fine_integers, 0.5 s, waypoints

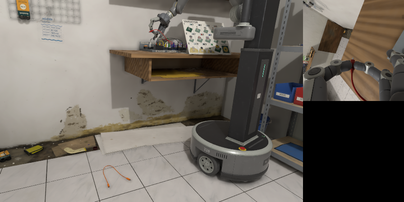R 591 365 1028, 36 66 -65, 16 -74 -66, 3, tips 0 -16 159, 30 94 176, 0 11 161, -30 95 176. Base. Camera -717 1423 928, 74 -61 -28, -63 -78 3
59068,36540,102751,-23408,-169,-5190,347,0,-1603,15899,3034,9410,17609,0,1074,16118,-3034,9487,17617,0,0,0

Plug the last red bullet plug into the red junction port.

62334,29240,103161,-23413,7714,-914,0,0,369,14571,3034,9497,17612,0,-1938,13717,-3034,9496,17610,-3,1,1
